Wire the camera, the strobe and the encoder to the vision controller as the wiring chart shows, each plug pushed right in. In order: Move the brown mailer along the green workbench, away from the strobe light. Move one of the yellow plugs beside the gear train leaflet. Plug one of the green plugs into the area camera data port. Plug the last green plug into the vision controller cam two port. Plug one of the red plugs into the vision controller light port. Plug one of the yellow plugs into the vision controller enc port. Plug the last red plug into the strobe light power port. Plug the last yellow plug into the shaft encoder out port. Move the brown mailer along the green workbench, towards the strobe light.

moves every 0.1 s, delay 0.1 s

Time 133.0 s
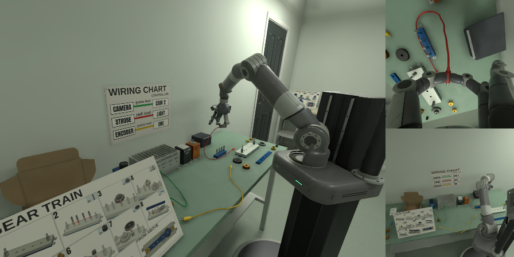C518 R553593557496600498453500588005t500482658i530604673m500510659r470594676e572494466

R478462471497487503500
R479468465497486503500
R477473460497486503500
R478479456497487503500
R479483453498487504500
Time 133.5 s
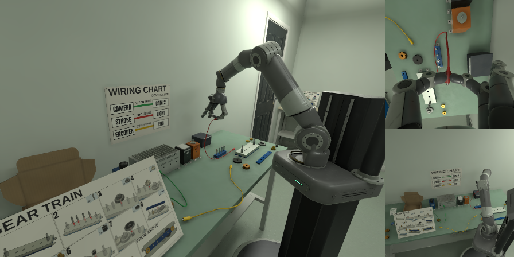C518 R541576537491599493433499574005t500482658i530604673m500510659r470594676e580483453

R480488452498488504500
R480491451498488504500
R480492451498488504500
R482492451498488504500
R482492450499488504500
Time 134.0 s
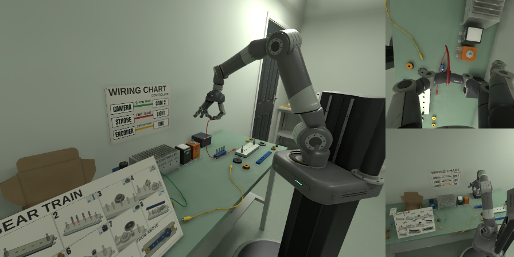C518 R531571513486598488419495559005t500482658i530604673m500510659r470594676e589475441

R481493451499488504500
R481492451499488504500
R481492452499488504500
R481492451499488504500
R482493451499488505500
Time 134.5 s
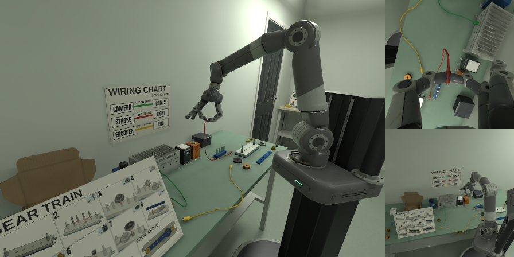C518 R520567483481597483408488536005t500482658i530604673m500510660r470594676e603469431

R481493451499489505500
R482492452499489505500
R482492451500488505500
R481492451500488505500
R481492451500489505500
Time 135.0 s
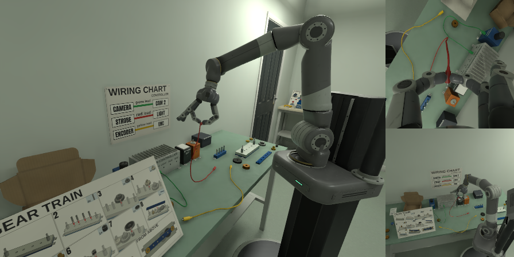C518 R510562455476595479403479515005t500482658i530604673m500510660r470594676e610467427

R481493452500489506500
R482493451500489506500
R482494452500488506500
R479498453501486507500
R477505456501485508500
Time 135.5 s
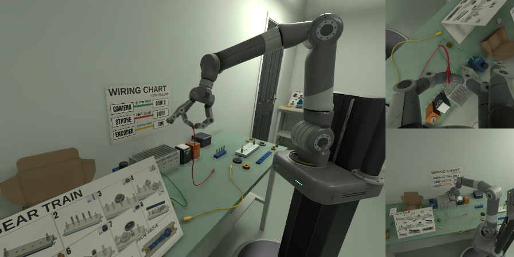C518 R500559428471592474405468492005t500482658i530604673m500510660r470594676e612467424

R477520468501483510500
R478534485502481512500
R481543505502483511500
R486546520502486509500
R491547528502488508500
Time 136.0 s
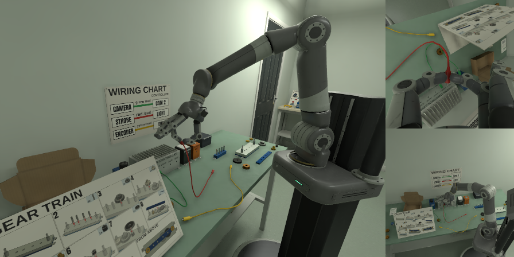C518 R489577422465588467420454462005t500482658i530604673m500510660r470594676e597470424

R493546530502490508500
R493546531502491508500
R493546532502490508500e464517517
R493546532502490508500
R492545531503491508500
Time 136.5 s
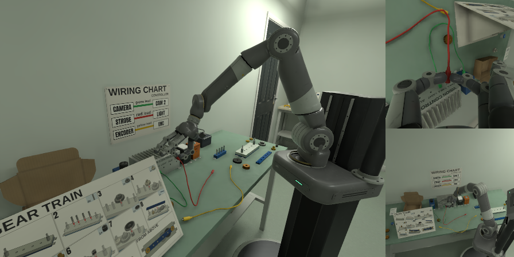C518 R484602438460584462436445446005t500482658i530604673m500510660r470594676e578479432

R492544530503492507500
R492542529502492506500
R489536526502494505500
R487530522502497504500
R486524517
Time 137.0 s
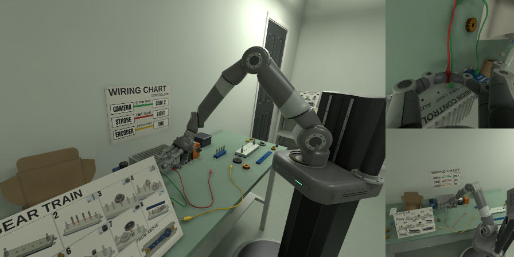C518 R478623451457581459450442436005t500482658i530604673m500510660r470594676e563492446

R488519515
R493511509m500483490
hold
R500499500
hold
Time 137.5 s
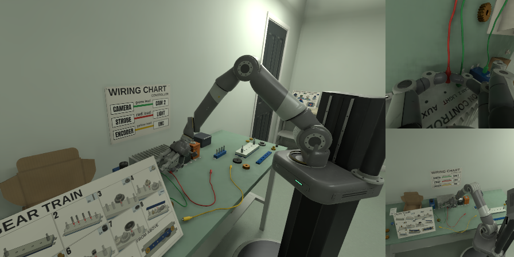C518 R474628455457581460450441436005t500482658i530604673m500510660r470594676e559497449

Rm500482489r500505498
Rr500512494
Rr500512494
Rr500512493
Rr500511493
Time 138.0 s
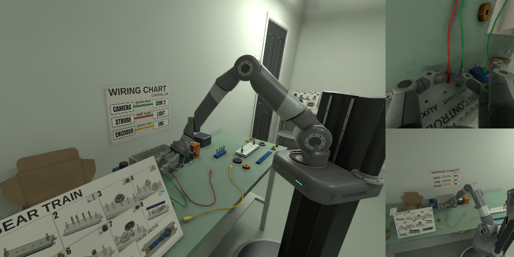C518 R474628455457581460450441436005t500482658i530604673m500510660r470606670e559497449

Rr500511492
Rr500511492
Rr500508494
hold
hold
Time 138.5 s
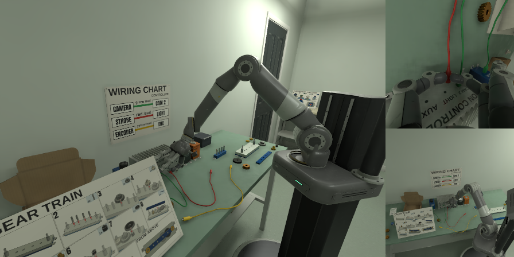C518 R474628455457581460450441436005t500482658i530604673m500510660r470620660e559497449

R495501507
R490502513499499499500
R489503513
R492502509
R495500505
